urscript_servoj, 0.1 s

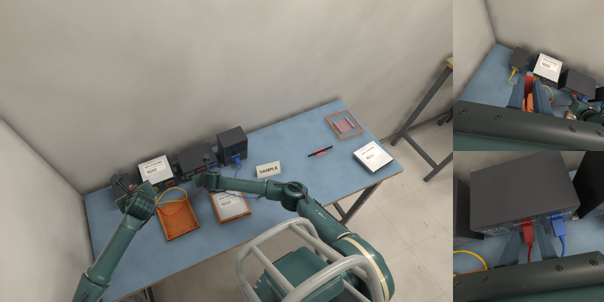R joints 71 -1 -81 54 -145 65 64, 663 28 54, 63 0 -78, -1 -100 0, 31. L joints 100 58 -79 110 -118 86 61, 553 288 323, 69 14 -71, 20 -98 0, 16. Torso joints 418. Base. Camera 22 151 1196, 52 -19 -83, -40 -91 -4
servoj([1.2351, -0.0152, -1.4172, 0.9510, -2.5367, 1.1420, 1.1175]) # right
rq_move(184) # right
servoj([1.7519, 1.0087, -1.3731, 1.9198, -2.0551, 1.5026, 1.0665]) # left
rq_move(219) # left
set_torso([0.418])
set_base([0.000, 0.000, 0.0000])

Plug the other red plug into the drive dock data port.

servoj([1.2435, 0.0199, -1.4149, 1.0509, -2.5388, 1.2022, 1.1500]) # right
servoj([1.7254, 0.9928, -1.3845, 1.9209, -2.0818, 1.4813, 1.0845]) # left
rq_move(255) # left
